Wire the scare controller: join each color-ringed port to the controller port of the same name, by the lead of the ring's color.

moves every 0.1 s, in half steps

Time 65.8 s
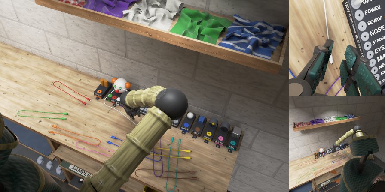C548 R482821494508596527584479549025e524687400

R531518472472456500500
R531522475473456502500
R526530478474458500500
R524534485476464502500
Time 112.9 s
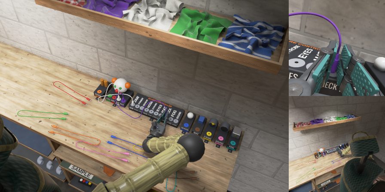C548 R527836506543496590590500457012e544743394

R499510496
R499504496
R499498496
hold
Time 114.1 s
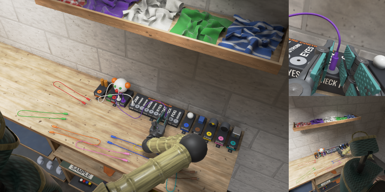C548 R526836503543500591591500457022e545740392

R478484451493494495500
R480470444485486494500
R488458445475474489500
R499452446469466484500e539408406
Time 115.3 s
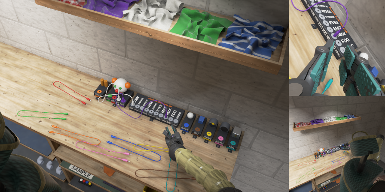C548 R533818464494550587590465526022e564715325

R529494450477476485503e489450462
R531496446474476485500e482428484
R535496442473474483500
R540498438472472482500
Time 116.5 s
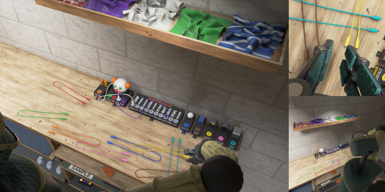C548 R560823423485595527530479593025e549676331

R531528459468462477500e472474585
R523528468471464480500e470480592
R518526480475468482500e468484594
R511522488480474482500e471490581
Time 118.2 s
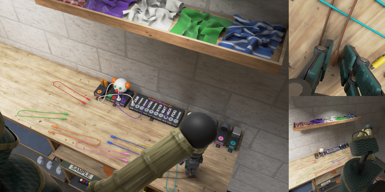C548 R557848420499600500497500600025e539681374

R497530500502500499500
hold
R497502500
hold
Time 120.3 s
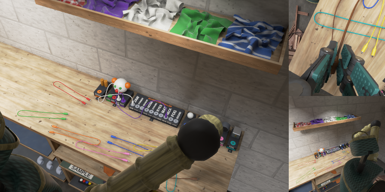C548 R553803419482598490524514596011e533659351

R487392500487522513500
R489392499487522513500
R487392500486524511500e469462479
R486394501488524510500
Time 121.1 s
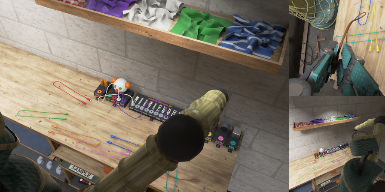C548 R548756419464591482551535578011e519642341

R486392501487524506500e456466497
R483394501485522504500e454466501
R482392500484522503500e453466503
R480392501484520500500e450468505
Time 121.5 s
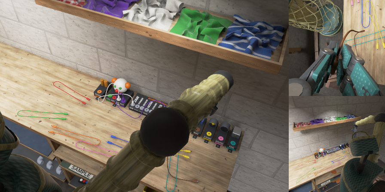C548 R544730419458588479564545562011e506632340

R480394501484518500500e448468506
R482394500485518497500e447470508
R480394501486518496500e444470507
R477394501486514493500e442472509
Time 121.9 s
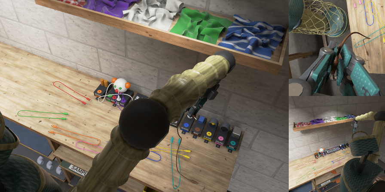C548 R541710419458588476572548550011e497627340

R477394501487512490500e441472507
R474396500490510488500e439472504
R474400500493508485500e436472501
R474410500499504483500e438476494
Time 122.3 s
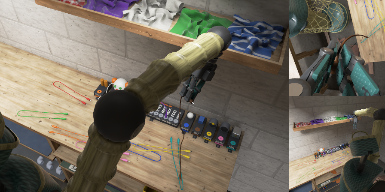C548 R535686419467591474581541542011e480619340

R476424499503500482500e432478496
R483446498503500485500e432480509
R488468502502500490500e446486519
R495488504e469494515
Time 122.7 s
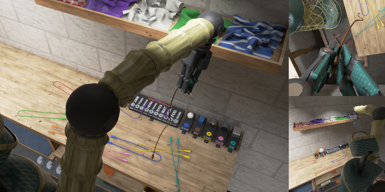C548 R533677419475594476584534543011e469616342

Re489498506
R502500499
hold
hold
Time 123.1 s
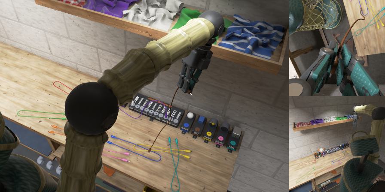C548 R533677419474594476584534543011e468616343

hold
R497500503
hold
R497500500
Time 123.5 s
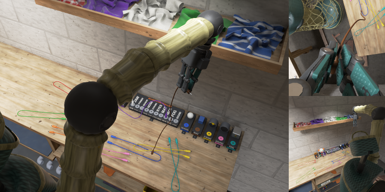C548 R533678419475594476584534543011e468616343

hold
hold
hold
hold
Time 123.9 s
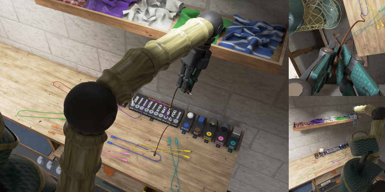C548 R532678419475594476584534543011e468616343

hold
hold
R491500508502500499500
R480502517
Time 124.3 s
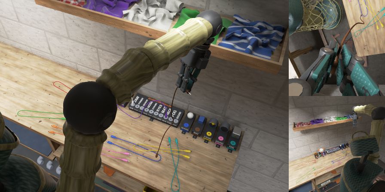C548 R531678420475594476584533543011e467616343

R461504532502500496500
R444506546505498493500
R430510560506498492500e457496517
R423512566508500494500e456496518
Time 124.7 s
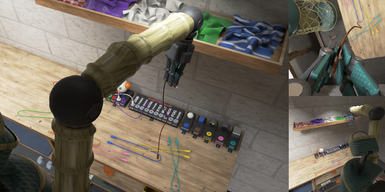C548 R519680431480596479585528545011e459615347

R424518568509500492500e451498522
R426524571512498493500e451498522
R431532573514498491500e455500524
R435540572515500493500
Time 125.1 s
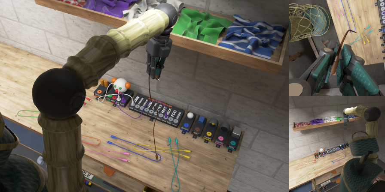C548 R503686447486598487586519548011e449615352

R442550571516500492500
R452558571519502492500
R459566570522502492500
R466574569522502492500
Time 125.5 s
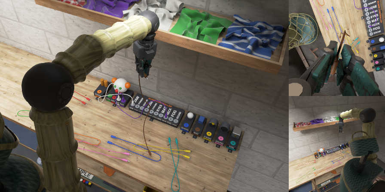C548 R493700462492600500587507549011e441616358

R477580563525502492500e488506520
R486584561526504491500e498506517
R493588555528506493500
R499590552529506494500
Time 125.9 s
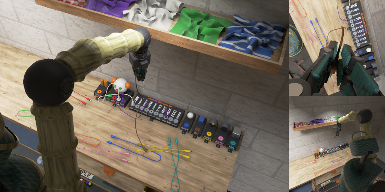C548 R490719475498598519589494546011e439618364

R505592550529506494500
R511594545530506496500
R517596543530508496500
R522594539532510497500
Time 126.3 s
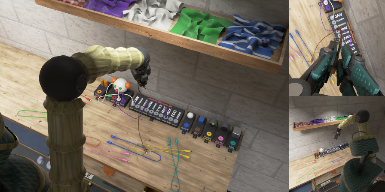C548 R492740485502592539591482538011e446621370

R523594538533512499500
R526596535534512498500
R532596533534512498500
R534596532536514499500
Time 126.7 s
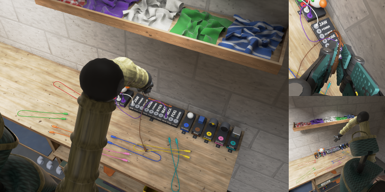C548 R498761493508580560593473524011e469627376

R535594530535514502500e684580509
R536590528537514504500e682600510
R536590528539516504500e676620513
R537592526542518504500e669642516
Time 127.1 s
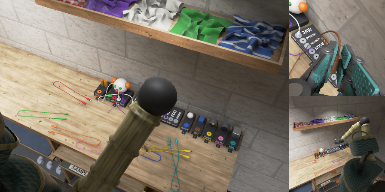C548 R506783500516559579596471502011e514655381

R539588525542518504500e652654515
R538580523541518505500
R535574520539520507500
R531568519542520507500
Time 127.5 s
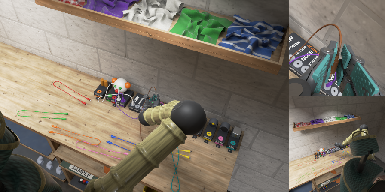C548 R513798505525538589596477483011e532679384

R529564520543520508500e559644527
R528562518543520508500e538636533
R528562518543520508500e522632539
R524568517543520508500e508630545
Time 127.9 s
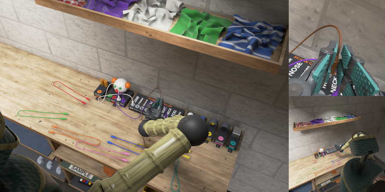C548 R519811509537512592593492464011e541708391

R517572514538516508500
R509576508522510505500
R503570500508504501500
R498548491
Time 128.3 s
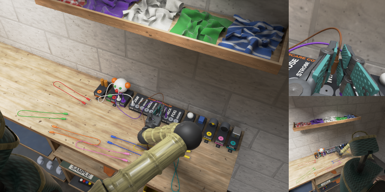C548 R520826511543500590590500457011e539729399

R494524487
R495510491
hold
hold
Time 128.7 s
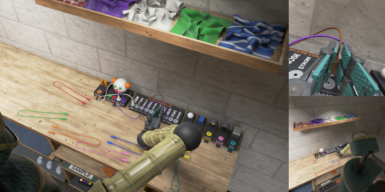C548 R520829509543500590590500457011e539732400

hold
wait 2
R502498499
hold
hold
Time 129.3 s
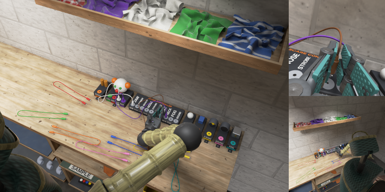C548 R520828509543500590590500457011e539732400

R499500498
R500506500
R500514500
R500520503
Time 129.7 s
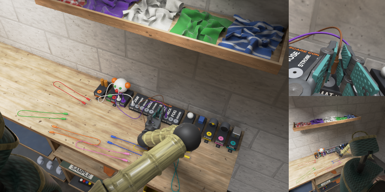C548 R520831509543500590590500457011e539733400

R500522503
R500520500
R499514498
hold
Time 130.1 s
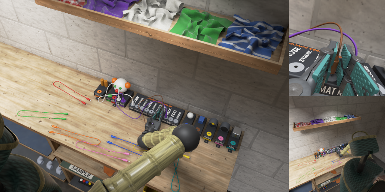C548 R520834510543500590590500457011e538736401

hold
hold
hold
R502508499
R502514499e495508507
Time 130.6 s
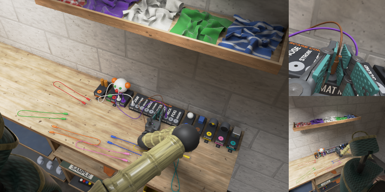C548 R520835510543500590590501457011e538737402

R502518499e494506508
R500522500
R502526499
R502526499
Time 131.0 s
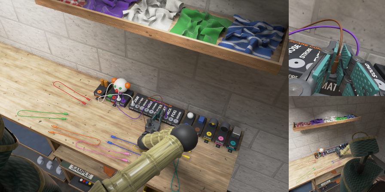C548 R520836510543498590590500457011e537738403

R502522499
hold
hold
R502516499
R502510499
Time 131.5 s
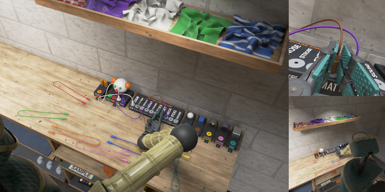C548 R520836510543498590590500457011e537739403

R502502499
R502496499
hold
hold
